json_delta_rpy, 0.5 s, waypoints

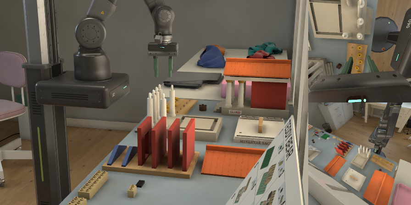R 334 47 180, 0 -1 -100, -99 -15 0, 41. Base. Camera 757 -1552 521, -27 93 -27, 96 27 -1

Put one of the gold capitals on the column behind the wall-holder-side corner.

{"arm": {"position": {"x": -4.3, "y": 6.1, "z": -124.2}, "rotation": {"roll": 0.3, "pitch": 0.3, "yaw": -3.4}, "grip": 0.40}}
